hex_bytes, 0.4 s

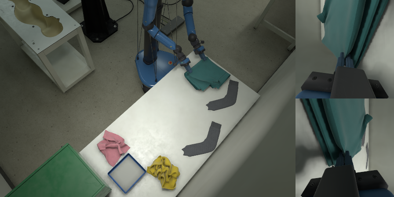R 421 1639 1055, 55 58 -60, 39 -81 -43, 7. L 561 1639 1187, 55 58 -60, -39 82 42, 7. Base. Camera 2513, 3 90 43, 100 -3 0

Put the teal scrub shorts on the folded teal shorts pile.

8027F48127FB8017CFA827F880A8168107F3813AA3800800800
